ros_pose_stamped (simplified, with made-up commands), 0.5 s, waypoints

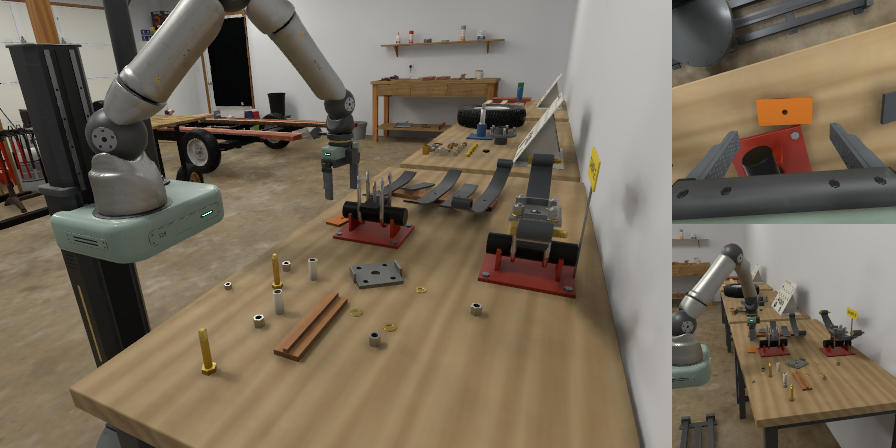R 387 369 891, 0 0 -100, 19 98 0, 103. Base. Camera 840 -598 1216, -41 83 -37, 90 43 -3
pose: {position: {x: 0.3871, y: 0.3694, z: 0.8911}, orientation: {x: -0.096, y: -0.995, z: 0.002, w: 0.001}}
gripper: {position: 0.1030}
base: {forward: 0.0000, left: 0.0000, turn_left: 0.000}

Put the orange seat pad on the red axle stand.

pose: {position: {x: 0.3854, y: 0.3704, z: 0.8428}, orientation: {x: -0.113, y: -0.994, z: -0.001, w: -0.003}}
gripper: {position: 0.1060}
